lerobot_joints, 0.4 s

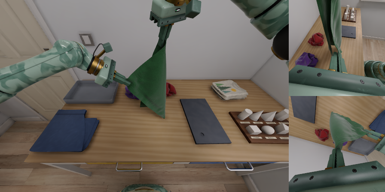R joints 116 17 -74 75 136 -127 -110, 549 -67 473, 28 10 -95, -55 83 -7, 2. L joints 86 48 -72 108 122 -65 -19, 494 75 326, 15 -74 -66, -98 -4 -18, 2. Torso joints 341. Base. Head 0 46. Camera 146 0 598, 70 0 -72, 0 -100 0
{"right_j1.pos": 115.5, "right_j2.pos": 17.3, "right_j3.pos": -74.3, "right_j4.pos": 75.4, "right_j5.pos": 136.2, "right_j6.pos": -126.8, "right_j7.pos": -109.5, "right_grip.pos": 2, "left_j1.pos": 86.5, "left_j2.pos": 47.9, "left_j3.pos": -72.4, "left_j4.pos": 108.0, "left_j5.pos": 121.9, "left_j6.pos": -65.3, "left_j7.pos": -19.5, "left_grip.pos": 2, "t1.pos": 340.6, "forward.pos": 0.0, "left.pos": 0.0, "turn_left.pos": 0.0, "pan.pos": -0.1, "tilt.pos": 45.8}

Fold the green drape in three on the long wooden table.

{"right_j1.pos": 115.5, "right_j2.pos": 20.4, "right_j3.pos": -75.8, "right_j4.pos": 78.1, "right_j5.pos": 132.2, "right_j6.pos": -120.4, "right_j7.pos": -96.6, "right_grip.pos": 0, "left_j1.pos": 90.7, "left_j2.pos": 47.0, "left_j3.pos": -73.6, "left_j4.pos": 106.6, "left_j5.pos": 120.1, "left_j6.pos": -69.4, "left_j7.pos": -16.4, "left_grip.pos": 4, "t1.pos": 340.5, "forward.pos": 0.0, "left.pos": -0.1, "turn_left.pos": 0.0, "pan.pos": -0.1, "tilt.pos": 45.8}
